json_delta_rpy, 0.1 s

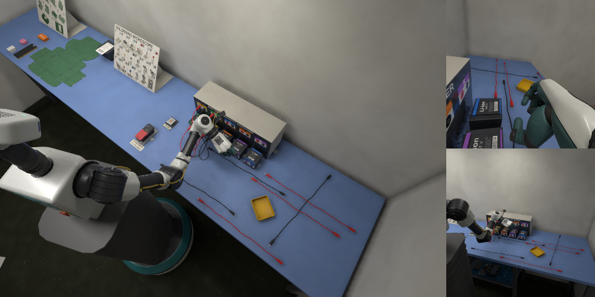R 432 -506 134, 12 -53 -84, -72 -63 29, 14, tips 17 27 106, 17 67 107, 7 44 74, -10 40 66, -21 39 59. Base. Camera -136 -636 1207, 46 16 -87, 28 -96 -3

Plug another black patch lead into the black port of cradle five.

{"arm": {"position": {"x": -0.3, "y": 0.4, "z": 0.3}}, "base": {"forward": -6.0, "left": -19.1, "turn_left": 1.1}}
